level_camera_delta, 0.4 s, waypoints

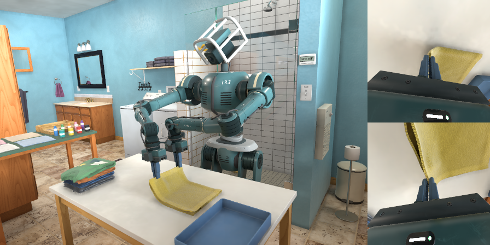R -144 448 1039, 7 99 -10, 78 -12 -61, 4. L -48 451 1167, 9 99 -7, 78 -11 -62, 4. Base. Camera 1382, -1 20 98, 100 5 0

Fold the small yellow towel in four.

R528477479502501508499 L528476479505500506496 B500500500
